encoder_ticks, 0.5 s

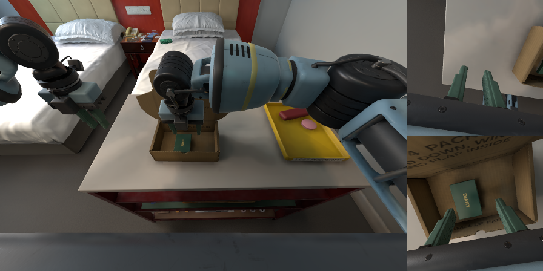R joints 123 4 -91 89 -96 88 -93, 497 56 926, 18 0 -98, -3 -100 0, 67. L joints 121 59 -80 108 95 -101 49, 483 311 973, 0 -1 -100, -2 -100 1, 26. Torso joints 378. Base. Head 0 52. Camera 200 1 1273, 62 0 -78, 0 -100 0
3453,2096,1009,3062,957,3054,987,67,3428,2720,1137,3277,3131,903,2602,26,378,0,0,2048,2048,2635

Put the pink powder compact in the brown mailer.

3473,2323,1005,3269,973,3053,967,67,3428,2719,1138,3278,3131,902,2603,26,377,0,0,2048,2050,2634
